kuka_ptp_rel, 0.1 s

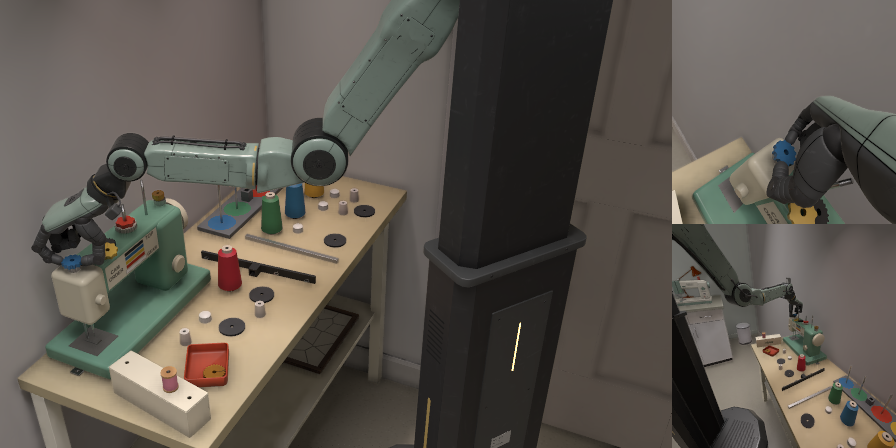R joints -61 26 69 0 -55 0, 395 615 234, 3 5 -100, 48 88 5, 18, tips 23 30 128, 23 82 130, 8 54 76, -14 52 68. Torso joints 841. Base. Camera -918 764 1102, 74 -41 -54, -48 -88 0

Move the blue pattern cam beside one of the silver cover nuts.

PTP_REL {A1 -0.01, A2 0.07, A3 -0.14, A4 -0.01, A5 0.05, A6 0.01}
GRIP(20.2)
SET_thumb({thumb_x 0.2, thumb_y -1.2, thumb_z 0.0})
